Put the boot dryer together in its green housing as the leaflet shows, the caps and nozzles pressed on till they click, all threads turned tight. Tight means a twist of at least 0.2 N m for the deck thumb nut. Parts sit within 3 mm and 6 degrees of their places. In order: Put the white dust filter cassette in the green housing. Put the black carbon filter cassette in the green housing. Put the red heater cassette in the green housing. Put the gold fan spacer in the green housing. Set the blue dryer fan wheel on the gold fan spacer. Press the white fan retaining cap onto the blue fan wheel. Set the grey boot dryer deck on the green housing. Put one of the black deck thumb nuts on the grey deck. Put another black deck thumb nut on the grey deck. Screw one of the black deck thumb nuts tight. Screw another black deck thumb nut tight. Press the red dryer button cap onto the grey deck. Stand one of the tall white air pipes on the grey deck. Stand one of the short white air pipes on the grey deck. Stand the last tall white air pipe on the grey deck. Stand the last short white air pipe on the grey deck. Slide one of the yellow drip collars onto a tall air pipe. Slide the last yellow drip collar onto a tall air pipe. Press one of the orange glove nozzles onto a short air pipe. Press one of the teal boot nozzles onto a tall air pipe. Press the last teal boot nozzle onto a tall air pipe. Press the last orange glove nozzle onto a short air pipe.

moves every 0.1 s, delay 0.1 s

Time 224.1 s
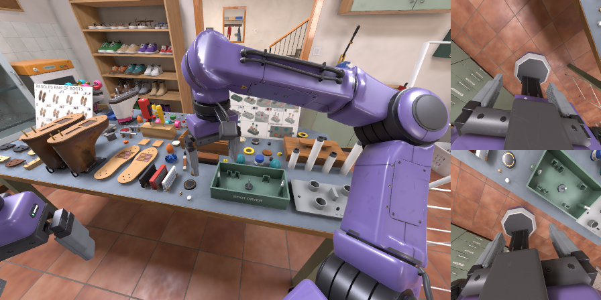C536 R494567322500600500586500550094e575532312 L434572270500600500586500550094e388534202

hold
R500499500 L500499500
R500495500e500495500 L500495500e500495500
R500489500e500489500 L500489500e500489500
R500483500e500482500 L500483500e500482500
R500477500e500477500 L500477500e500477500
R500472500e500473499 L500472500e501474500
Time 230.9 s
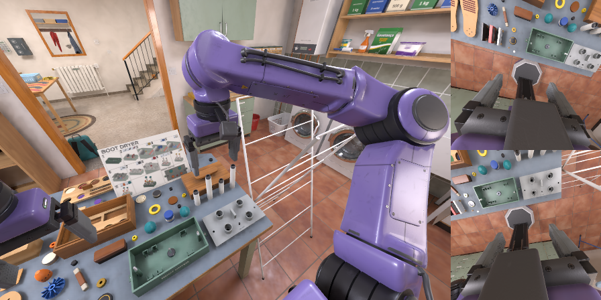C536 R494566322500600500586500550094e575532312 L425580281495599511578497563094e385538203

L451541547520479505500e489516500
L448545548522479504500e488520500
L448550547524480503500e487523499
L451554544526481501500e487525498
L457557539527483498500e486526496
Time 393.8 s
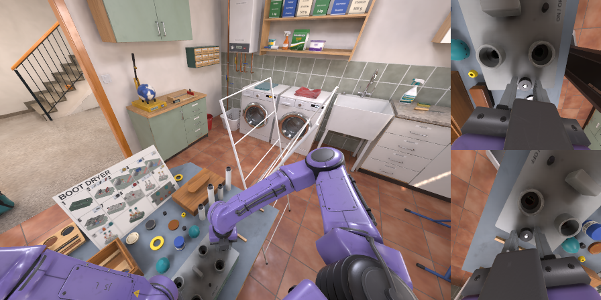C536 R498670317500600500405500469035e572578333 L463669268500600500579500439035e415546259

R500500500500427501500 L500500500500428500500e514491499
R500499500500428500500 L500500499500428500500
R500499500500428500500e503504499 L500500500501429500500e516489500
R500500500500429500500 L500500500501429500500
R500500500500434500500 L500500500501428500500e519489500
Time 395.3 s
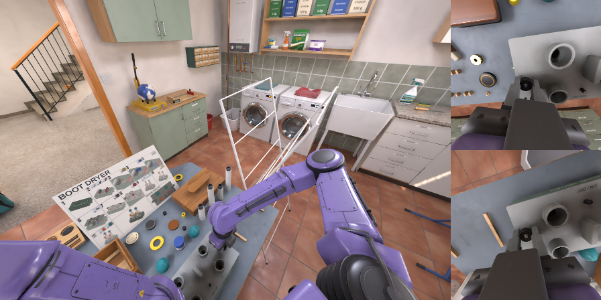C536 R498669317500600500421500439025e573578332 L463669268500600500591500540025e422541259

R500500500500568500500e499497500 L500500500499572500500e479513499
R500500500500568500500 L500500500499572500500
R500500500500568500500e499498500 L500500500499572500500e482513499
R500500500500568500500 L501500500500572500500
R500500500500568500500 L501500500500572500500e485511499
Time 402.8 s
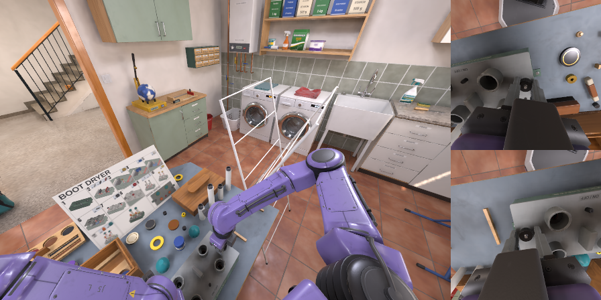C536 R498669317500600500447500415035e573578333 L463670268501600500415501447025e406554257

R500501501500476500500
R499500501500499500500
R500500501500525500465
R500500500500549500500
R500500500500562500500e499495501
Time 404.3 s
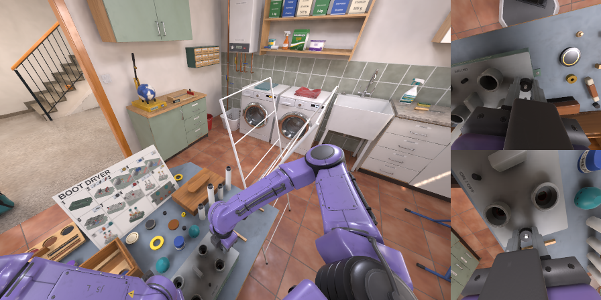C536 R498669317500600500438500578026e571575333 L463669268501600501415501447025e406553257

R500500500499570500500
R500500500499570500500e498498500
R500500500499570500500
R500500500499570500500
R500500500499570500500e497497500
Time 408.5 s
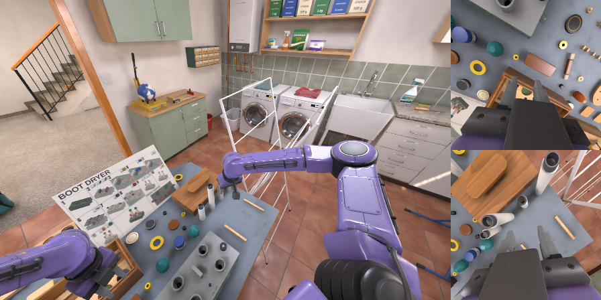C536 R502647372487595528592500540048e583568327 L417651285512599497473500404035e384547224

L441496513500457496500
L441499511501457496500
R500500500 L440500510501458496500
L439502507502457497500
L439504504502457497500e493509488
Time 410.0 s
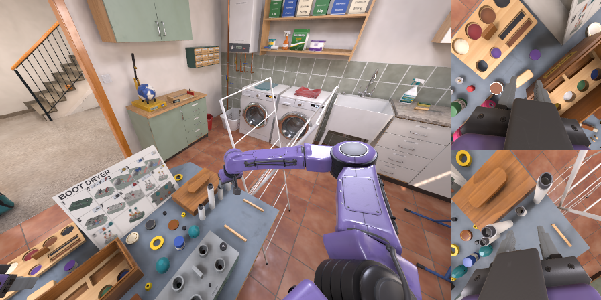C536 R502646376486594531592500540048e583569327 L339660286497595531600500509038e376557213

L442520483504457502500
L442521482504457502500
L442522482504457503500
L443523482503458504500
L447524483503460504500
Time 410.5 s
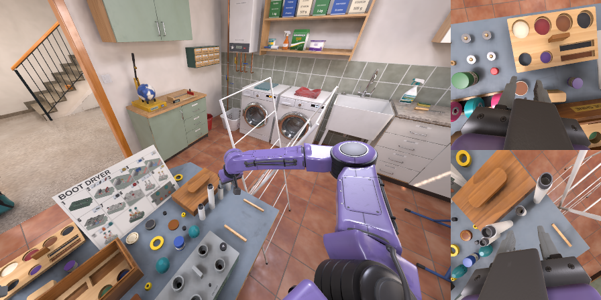C536 R502646376486594531592500540048e583569327 L317668280478593529579500561038e376563220

L454523485502464504500
L466521489502471503500
L478517493501479503500
L490512497
L497506499500495501500
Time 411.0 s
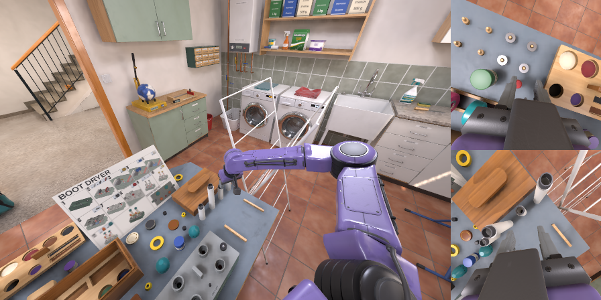C536 R502646376486594531592500540048e583569327 L299677274462591517541500591038e378576231

L500502500
hold
hold
L499506493
L498512488
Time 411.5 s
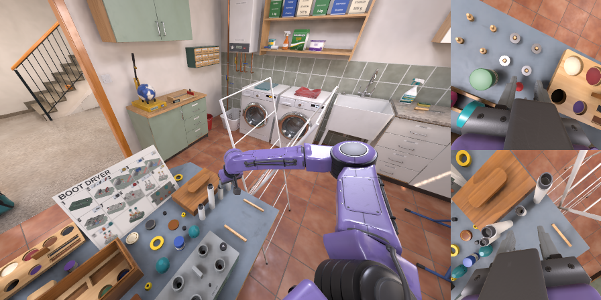C536 R502646376486594531592500540048e583569327 L298678273461591516537500593038e378579232

L498518488
L499519493
L500514498
hold
hold
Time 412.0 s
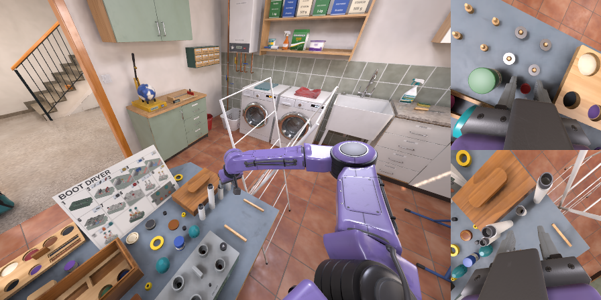C536 R502646376486594531592500540048e583569327 L297685270461591515537500593038e378584231

L501500500500500500462
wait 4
L500500500
hold
hold
L501488500500504500500
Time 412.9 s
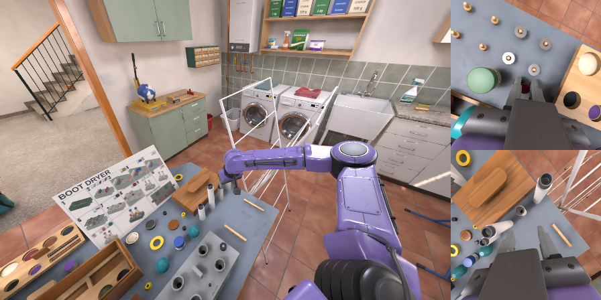C536 R502646376486594531592500540048e583569327 L297685270461591515537500593021e378584231

L503474501500508500500
L512456503500516500500e493451476
L523447504500523500500e495441468
L538446506500529500500
L549451507500531500500
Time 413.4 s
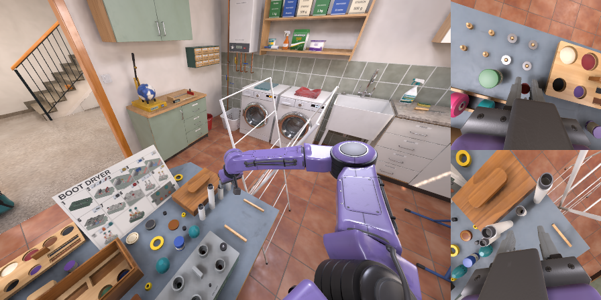C536 R502646376486594531592500540048e583568327 L302671271464590523554500584021e376571225

L559460509500531499500
L565467509500531499500
L568474509499531499500
L570479509499532499500
L572483509499532499500
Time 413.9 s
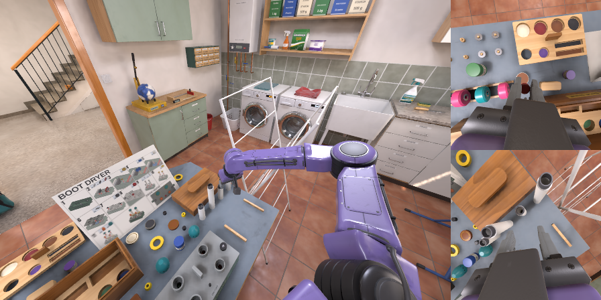C536 R502646376486594531592500540048e583568327 L326656274477591536585501553021e379549210

L573486508500532499500
L574489508500531499500
L574492508500531499500
L574494508500532500500e503496484
L574495507500532500500e501499487
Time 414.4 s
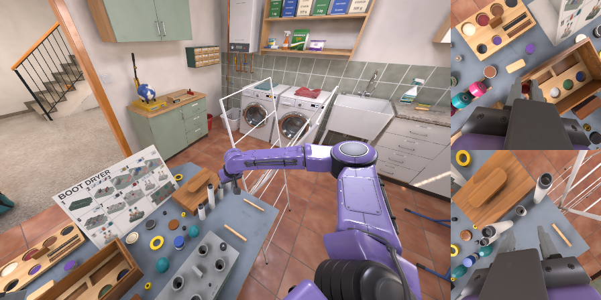C536 R502646376486594531592500540048e583568327 L359650278497591542600500507021e383541200

L574496507500532500500
L574497506500531499500
L574499506499531499500
L574500506499531499500
L573501506500531499500
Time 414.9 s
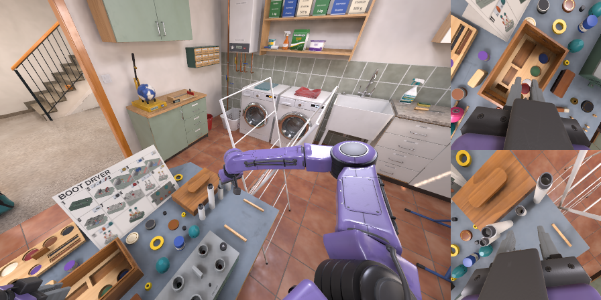C536 R502646376486594531592500540048e583569327 L390649281515591539593500463021e383541200

L573501505500531499500
L573502505500531499500
L573502504500531500500e499505530
L573503504500531500500e501506535
L573503504500531499500e503507540
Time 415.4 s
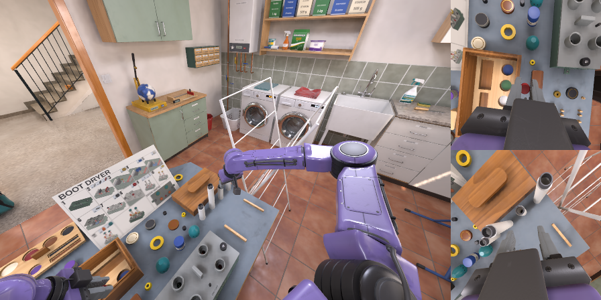C536 R502646376486594531592500540048e583569327 L420650283530591528567500426021e383541211

L573503505500531499500e507507546
L573504504500531499500
L572505504500531499500
L572506504500531499500
L571507504500531499500
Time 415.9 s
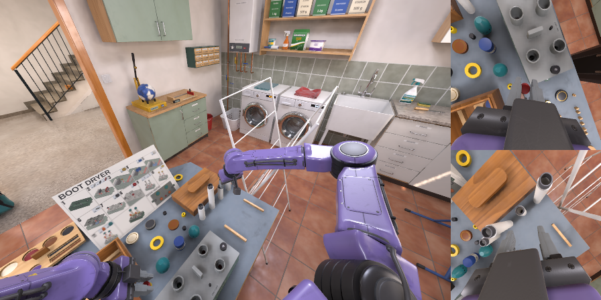C536 R502646376486594531592500540048e583569327 L447651284539591514533500406021e387543227

L571508504500531499500
L571510504500531499500
L570512504500531499500
L565516504500529499500
L557520503500526499500
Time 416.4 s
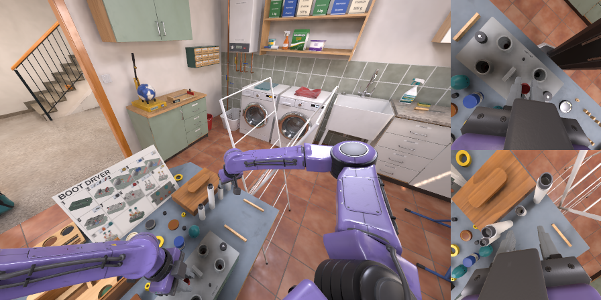C536 R502646376486594531592500540048e583569327 L476655286541591495489499401021e399550250

L542521502500520499500
L526519501500515499500
L513513501
L505507500
hold
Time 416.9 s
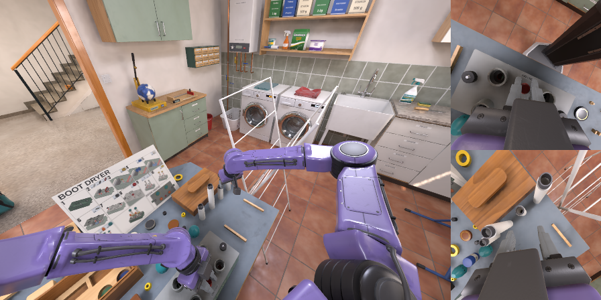C536 R502646376486594531592500540048e583569327 L490663287539591484464499407021e410562263

hold
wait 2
L499502500
L499504500
L500506500
L500507500
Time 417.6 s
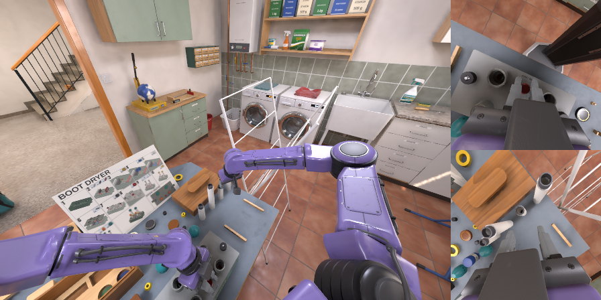C536 R502646376486594531592500540048e583569327 L490664287539591484464499407021e410563263

L500507500
L500507500
L499507500
L499508500e498508501
L499507500e499507501
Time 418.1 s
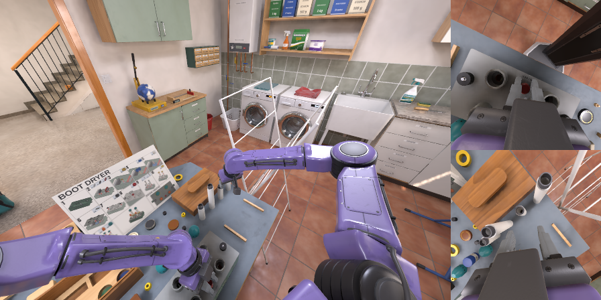C536 R502646376486594531592500540048e583569327 L490666287539591485464500407021e410564264

L499509500
L499511500
L499512500
L499513500
hold
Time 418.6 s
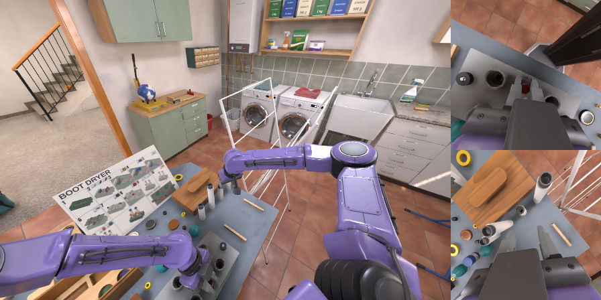C536 R502646377486594531592500540048e583569328 L490667288540590485465500406021e410566265

hold
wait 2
L498507500
L498504500
L498502500
L498500500
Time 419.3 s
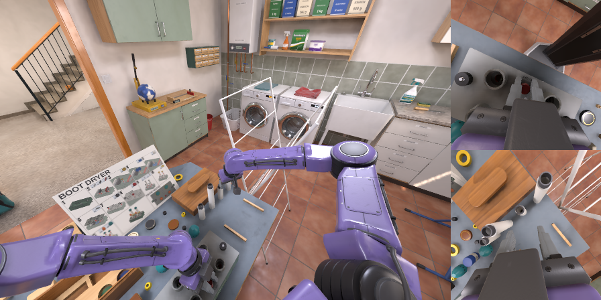C536 R502646377486594531592500540048e583569328 L490667287540590485465500406021e410565264

L499499500
hold
hold
R500495512 L499499500500500500510
R501490525 L498496500500500500509
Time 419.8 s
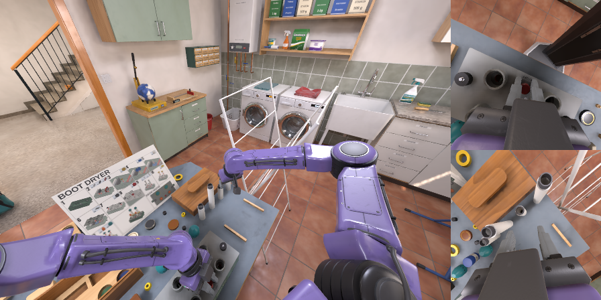C536 R502646376486594531592500540048e583568327 L490667287540591485465500407021e410565264

R502483543 L497487500500498501500
R503480554 L494477501500493502500
R504480559 L484467504501482503500
R505484556 L473462506501471505500
R504492544e480505508 L462461506501463506500
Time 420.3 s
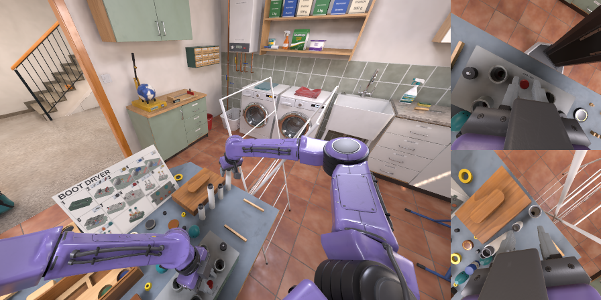C536 R503640393486594531592500540048e577567329 L488661287539591488472499404030e409559261

R502499531e485508506 L456463504500460507500
R501503517 L452465502499459507500
L449468501499459507500
L447470500498459507500
L445472498497459507500
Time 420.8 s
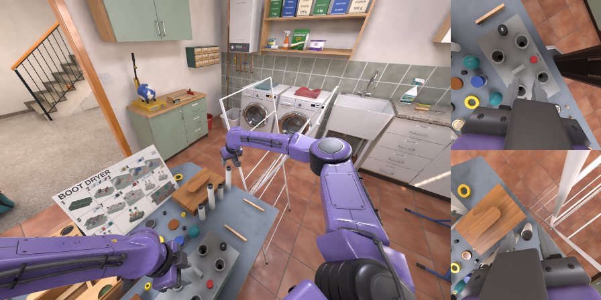C536 R504639406486594531592500540048e571569332 L470645289531595508527500404030e409534245

L444473497495459507500
L444475497495459506500
L444476496494459506500e511477465
L443477495494459505500e510481469
L443477494493459504500e510485472
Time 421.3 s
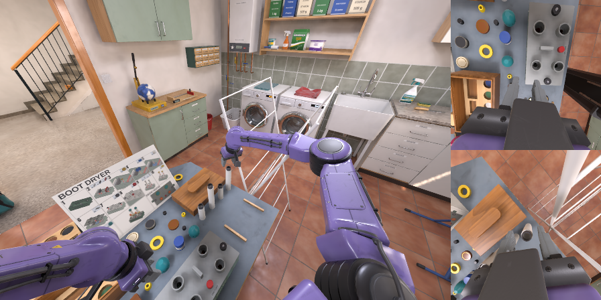C536 R504639406486594531592500540048e571569332 L447634288515597517576500435030e414519227

L443478493493459503500
L443479493492459502500
L443479493492459502500
L443479493492459501500
L444480492492460500500
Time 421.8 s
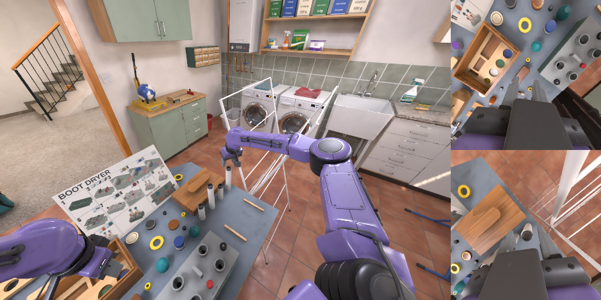C536 R504639406486594531592500540048e571569332 L424625286502599512599499489030e418514217

L447482492492462499500
L452484493493465499500
L463487495495473499500
L474491496496481499500
L485495497498489500500
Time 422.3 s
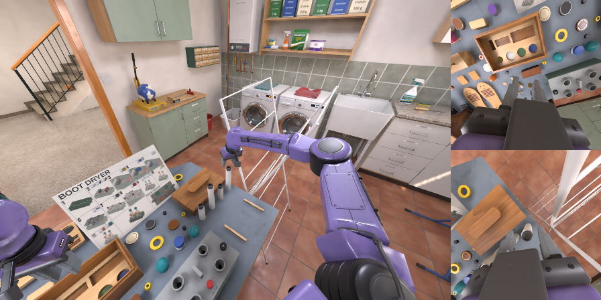C536 R504639406486594531592500540048e571569332 L403618283500600502591499541030e420513216

hold
hold
hold
hold
R500507497
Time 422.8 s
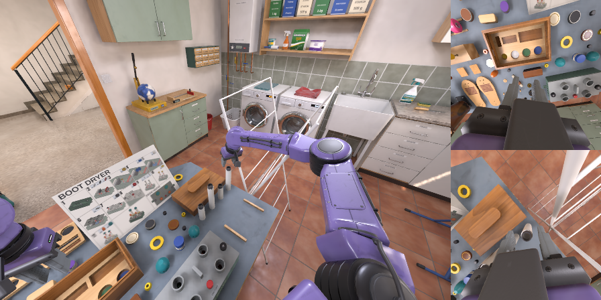C536 R504639406486594531592500540048e571569332 L399616282500600501587500550030e420513217

R501515495
R501524495
R501528498
R500531499
R500530500
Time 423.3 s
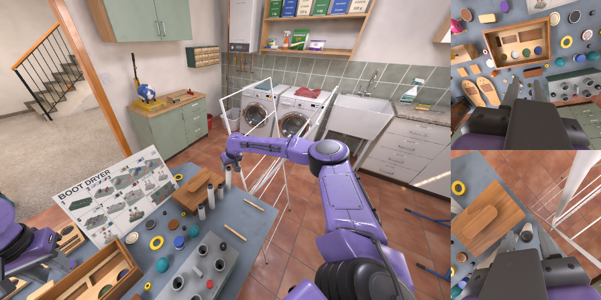C536 R504648405486594531592500540048e570571333 L399616282500600501587500550030e420513217

R500526500
R500520500
R500512499
hold
hold
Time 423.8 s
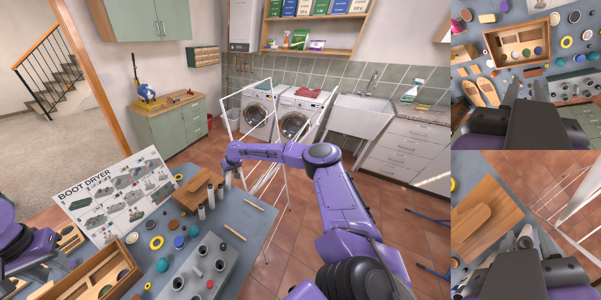C536 R504655405486594531592500540048e569574333 L399616282500600501587500550030e420513216

R500501500500500500460
R500500500500500500460
R500500500500500500460
R500500500500500500490
R500500500500500500490
R500500500500500500490
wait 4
R500488500e504499499
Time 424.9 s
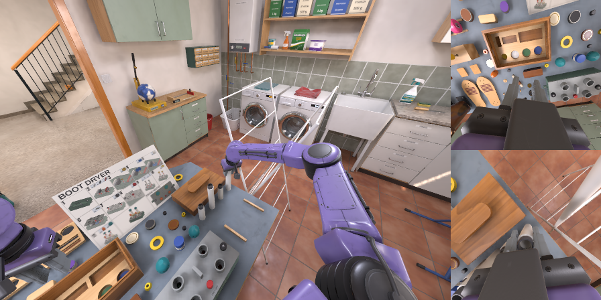C536 R504656405486594531592500540030e568574333 L399616282500600501587500550030e420513217

R500475500
R500458499
R500447497
R498437493e511480494
R495434488
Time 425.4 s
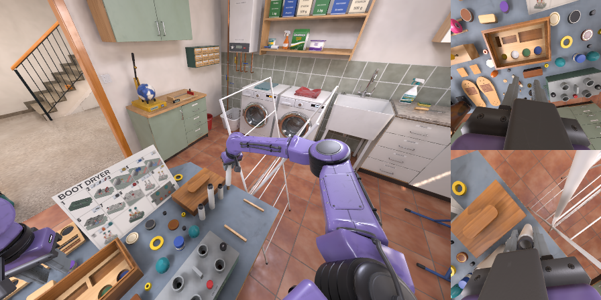C536 R504640404486594531592500540030e572568332 L399616282500600501587500550030e420513217

R492434481
R489437472
R486444462
R482452452
R479464444e509484491
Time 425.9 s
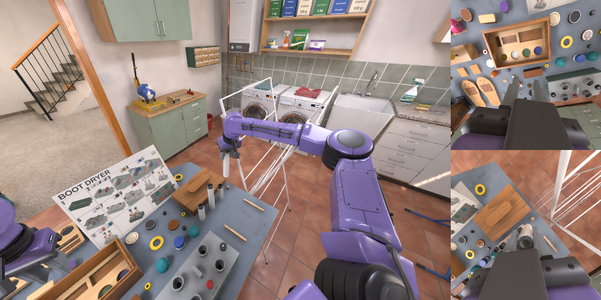C536 R500617394486594531592500540030e576561328 L399617282500600500587500550030e420513217

R477475439e506485492
R476486436e502487494
R475493434
R475500433
R475504432
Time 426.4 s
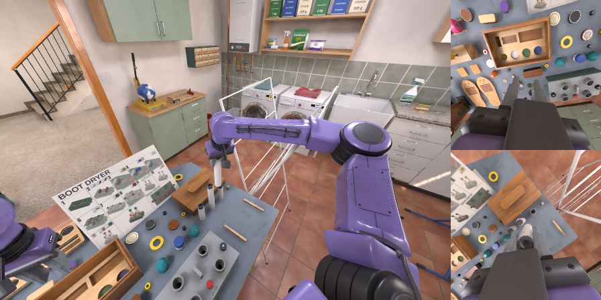C536 R491608369486594532592500540030e578554325 L399616282500600500587500550030e420513217

R475509432e486486499
R476513433
R476515434
R476516434
R475517434e464482499
